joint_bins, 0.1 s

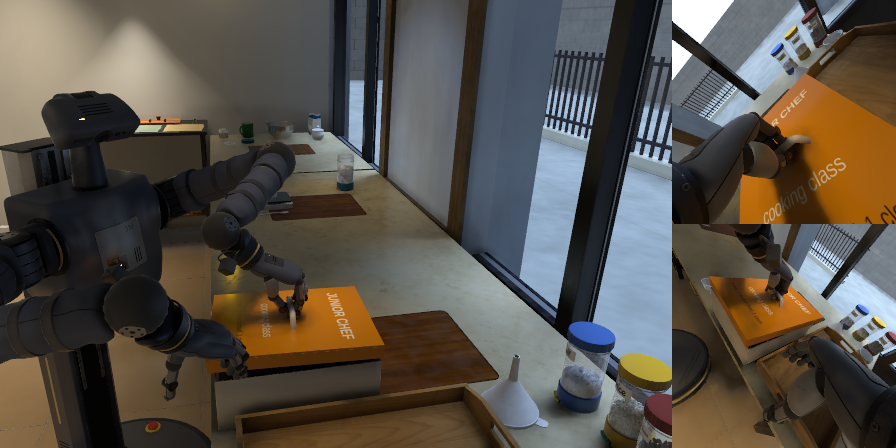R joints 98 53 -82 73 125 -87 -41, 552 -268 207, -20 7 -98, 34 94 -1, 83, tips 15 -2 125, 21 96 125, 4 96 125, -13 96 122, -28 96 107. L joints 114 10 -105 98 72 -97 114, 545 21 163, 9 11 -99, -86 -49 -13, 0, tips 16 -46 122, 21 -53 124, 4 -48 124, -12 -54 120, -26 -59 109. Torso joints 560. Base. Camera 1010 -778 707, -39 85 -35, 91 42 1

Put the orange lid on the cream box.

128 128 128 128 128 128 128 221 128 128 128 128 128 128 128 128 128 128 128 128 128 128 128 128 127 128 126 129 127 126 0 128 128 128 128 128 128 128 128 128 128 128 128 128 128 128 128 128 128 128
